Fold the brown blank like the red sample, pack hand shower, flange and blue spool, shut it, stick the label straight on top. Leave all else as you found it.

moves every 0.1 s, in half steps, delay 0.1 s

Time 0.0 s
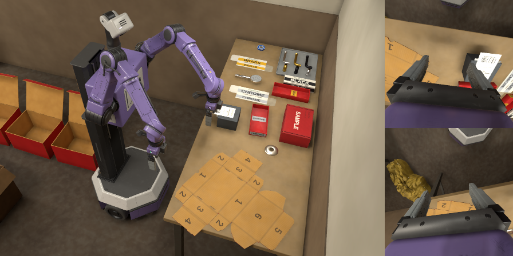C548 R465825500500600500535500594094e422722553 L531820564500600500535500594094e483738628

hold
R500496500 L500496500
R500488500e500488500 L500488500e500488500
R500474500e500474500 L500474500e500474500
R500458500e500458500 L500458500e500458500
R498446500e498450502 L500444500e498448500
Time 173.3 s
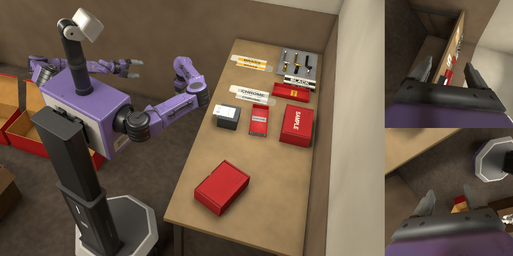C548 R495823606500600500446500416070e511746527 L434820662587534536532406513080e313772609

R504500496 B500500453
L504498496 B500500442
L504498498 B500500433
R502500498 B500500426
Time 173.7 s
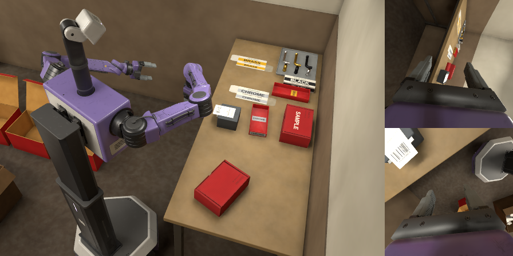C548 R508823591500600500435500424070e513746512 L455820654591534524533406509080e327772617

B500500421
B500500418
B500500417
L500498498 B500500418
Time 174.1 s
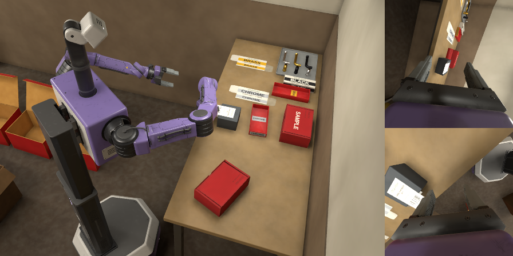C548 R525823563500600500420500440070e512746486 L488820636594535503534406501080e353772629

B500500422
B500500428
B500500437
B500500447
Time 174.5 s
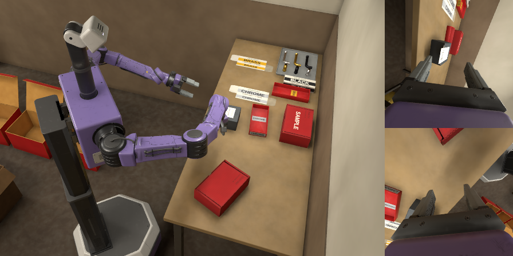C548 R535823533500600500409500459070e506746460 L514820613592535483534406494080e382772634

B500500458
R498500502 L496500502 B500500470
R498500504 B500500483
R499500506 L496500504
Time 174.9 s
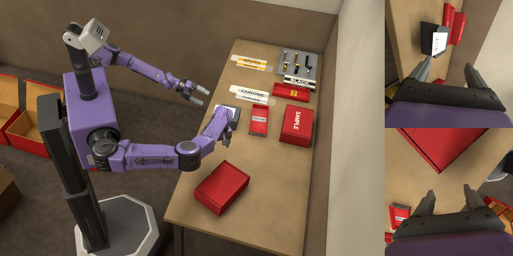C548 R537823517500600500405500469070e499746446 L525819598590535473533406490080e399772634

hold
hold
hold
L500500500
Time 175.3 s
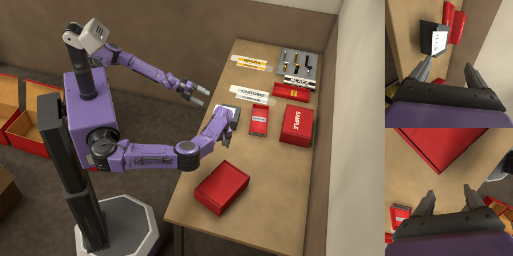C548 R537823517500600500405500469070e499746445 L525820599590534473533406490080e400772634

hold
hold
hold
L513548513
L523588524
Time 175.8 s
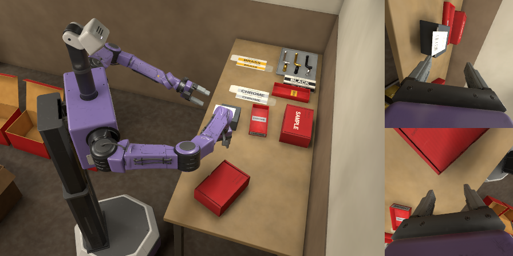C548 R537823517500600500405500469070e499746445 L525820599590534473533406490080e400772634

L522590522
L514550515
hold
hold
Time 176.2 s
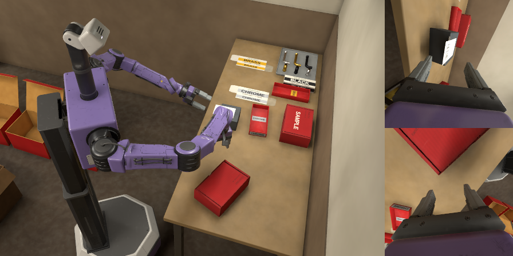C548 R537823517500600500405500469070e499746445 L529832602590534472533406490080e404779631

hold
hold
hold
L502500502
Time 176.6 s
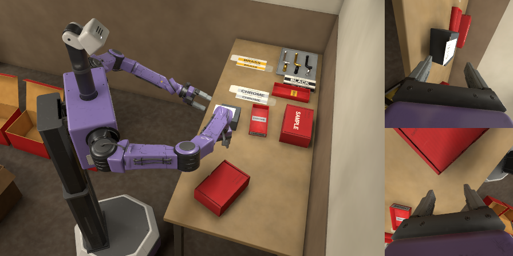C548 R537823517500600500405500469070e499746445 L529832602590534473533406490080e404779631

hold
hold
hold
hold
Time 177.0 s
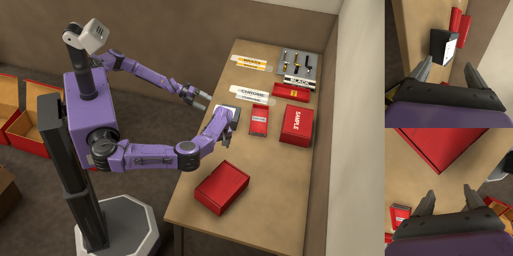C548 R537823517500600500405500469070e499746445 L529832602590534473533406490080e404779631

L523516494500500500460
L545528489500500498460
L557532484500500498460e564514475
L553524486500500500484e558508478
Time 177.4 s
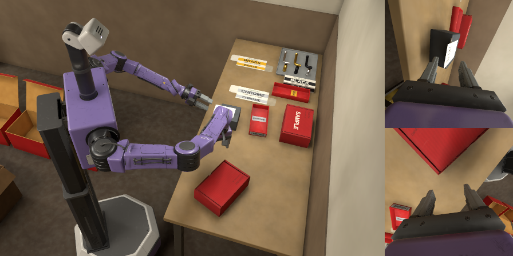C548 R537823517500600500405500469070e499746445 L533835601590534472532406490039e407781629

L545520487e552500481
L539516488e546502481
L525510491
L514504497
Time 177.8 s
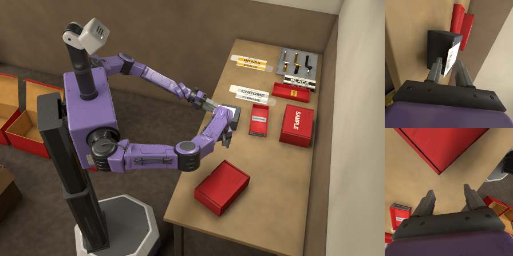C548 R537823517500600500405500469070e499746445 L541838599590534472533406490035e416782625

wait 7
L498500500
hold
hold
hold
R492500446500528500460 L500500498500500500465
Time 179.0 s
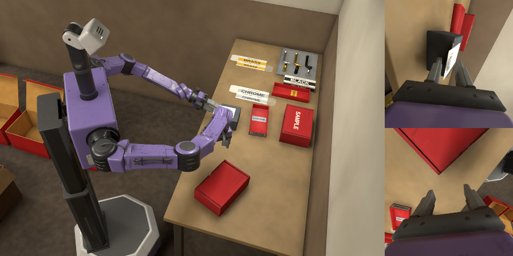C548 R537823517500600500405500469070e499746445 L542838599590534472533406490035e418782625

R485500393500558500460
R478500347500582500460e474468362 L500498498
R475498336500588502468e461476357 L500494496
R477502336500590502500e449486360 L500496496
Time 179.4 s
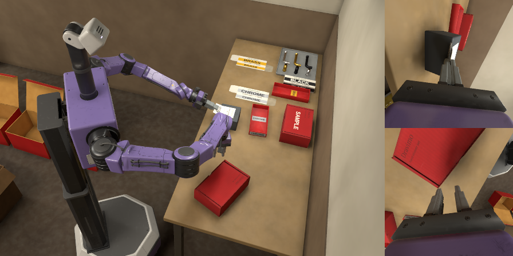C548 R535823504501600500400501494030e497742433 L542837599590533472532406491000e418781625

R477502337500590502500e438490366 L504484496
R475500338498590502500e426494371 L508468495
R476498346500586502500 L510454497
R482498389498560502500 L512446495
